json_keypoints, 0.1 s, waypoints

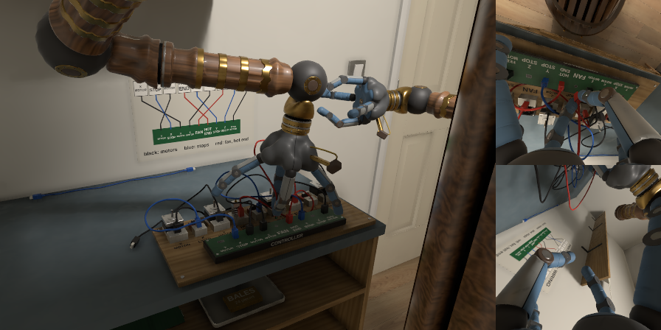R 583 -257 253, 33 94 0, 0 0 100, 24, tips 0 -22 179, 146 0 157, 0 22 179, -146 0 157. L 416 -6 69, 8 15 -99, -89 45 0, 5, tips 0 12 177, 140 0 160, 0 -12 178, -140 0 161. Base. Camera -176 386 451, 82 -44 -37, -47 -88 1
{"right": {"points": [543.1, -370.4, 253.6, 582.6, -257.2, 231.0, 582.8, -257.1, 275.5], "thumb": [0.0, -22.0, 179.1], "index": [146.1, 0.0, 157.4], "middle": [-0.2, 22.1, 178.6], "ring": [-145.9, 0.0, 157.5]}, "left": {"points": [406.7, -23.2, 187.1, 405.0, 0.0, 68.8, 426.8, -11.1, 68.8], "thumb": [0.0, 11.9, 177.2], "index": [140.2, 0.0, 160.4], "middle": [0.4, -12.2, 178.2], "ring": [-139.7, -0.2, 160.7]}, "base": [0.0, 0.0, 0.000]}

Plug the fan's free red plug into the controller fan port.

{"right": {"points": [543.7, -370.2, 253.3, 583.4, -257.0, 231.1, 583.4, -256.9, 274.8], "thumb": [0.0, -21.5, 178.3], "index": [146.0, 0.0, 157.5], "middle": [0.8, 21.8, 178.7], "ring": [-145.5, 0.0, 157.9]}, "left": {"points": [405.8, -24.9, 167.1, 406.1, -2.8, 48.8, 423.9, -11.9, 48.8], "thumb": [0.0, -17.6, 153.4], "middle": [0.5, 31.3, 139.0], "ring": [-140.6, -0.2, 159.7]}, "base": [0.4, -0.6, 0.000]}
